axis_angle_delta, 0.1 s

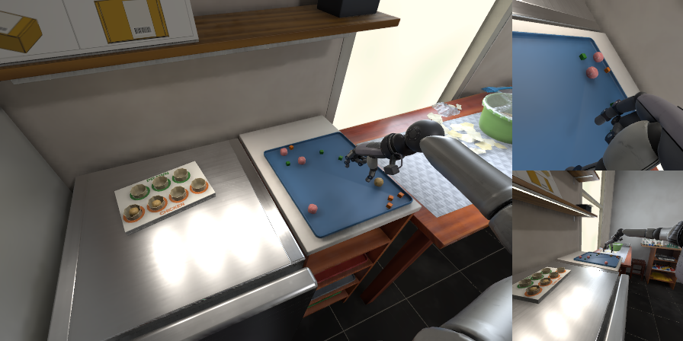R 467 -486 73, 0 0 -100, 97 26 0, 38, tips 12 4 104, 13 74 105, 5 36 62, -8 34 55. Base. Camera 125 -34 563, 66 -27 -71, -38 -92 0

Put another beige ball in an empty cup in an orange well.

position: -1.8 -6.5 -0.4; rotation: -0.09 0.05 -0.99 4.0; gripper: 3.8; thumb: 0.0 -0.1 0.0; index: 0.0 0.0 0.0; middle: 0.0 0.0 0.0; ring: 0.0 0.0 0.0
base: 0.0 0.0 0.0
